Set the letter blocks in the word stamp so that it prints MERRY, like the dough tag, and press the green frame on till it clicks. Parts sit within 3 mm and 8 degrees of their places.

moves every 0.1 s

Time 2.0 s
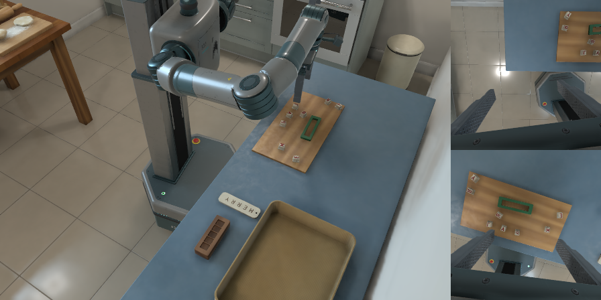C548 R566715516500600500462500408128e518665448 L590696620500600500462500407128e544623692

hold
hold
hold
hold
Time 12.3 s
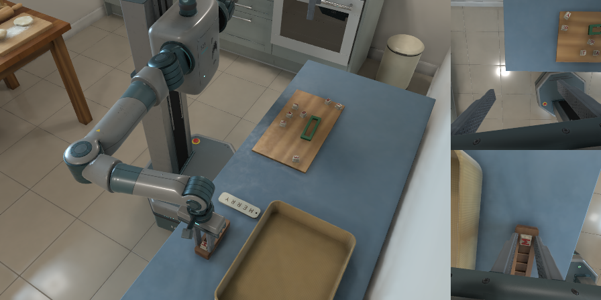C548 R481764393500600500413500549033e402699425 L590696620500600500462500407128e544624692

hold
hold
R500492501500500500503
R501480502
R504474506
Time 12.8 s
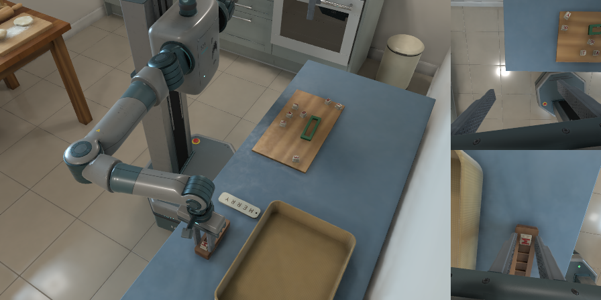C548 R482762393500600500413500549036e402699425 L590696620500600500462500407128e544624692

R509476512500499500500
R517481521500498500500
R526484531500497501500
R533484539500495501500
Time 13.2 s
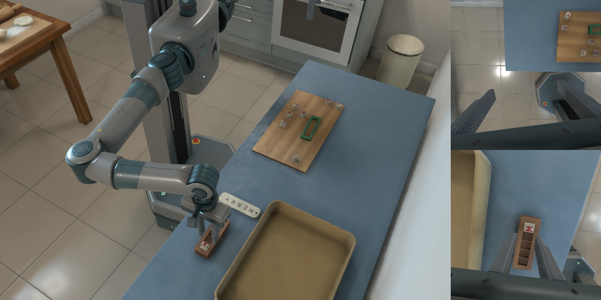C548 R486755398501600500412500548036e405698423 L590696620500600500462500407128e544624692

R539483546500495500500
R542484550500494500500
R544485552500494500500
R545487553500494500500
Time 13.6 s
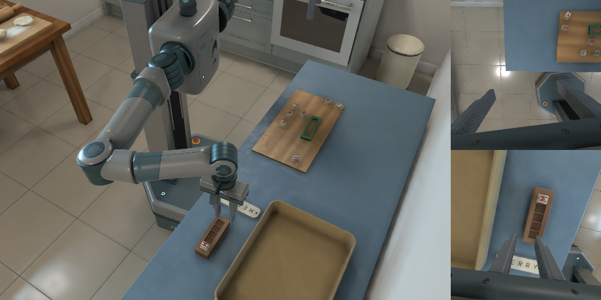C548 R499751412500600499409500542036e415695420 L590696620500600500462500407128e544624692

R546488554501494500500e548485490
R546490555501494500500
R546492555501494499500
R546495555500494499500
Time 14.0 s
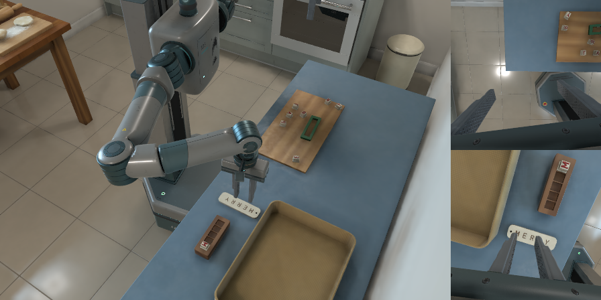C548 R514748428500600500407500536036e431691416 L590696620500600500462500407128e544624692

R546497555500494499500
R547498555500494500500
R547500555501494500500e565487502
R547502555501494500500e567485506
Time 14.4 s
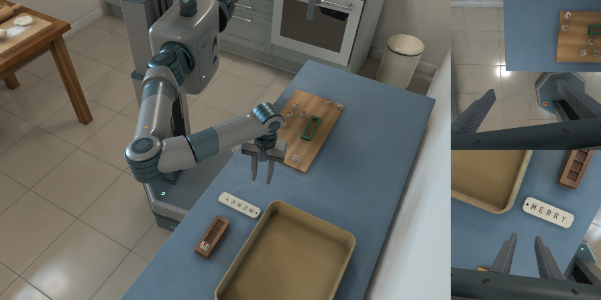C548 R529747445500600499405500530036e450687415 L590696621500600500462500407128e544624692

R546504554501494499500
R546507554501494499500
R546510554500494499500
R545514553500494499500
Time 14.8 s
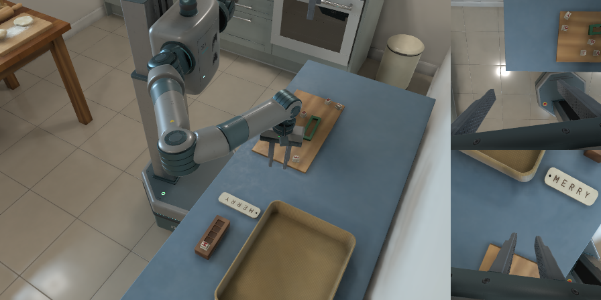C548 R544749461500600500403500524036e471684418 L590696621500600500462500407128e544624692

R544517551500494499500
R539520547501495500500e558504521
R534521540501496500500
R527521532500497499500
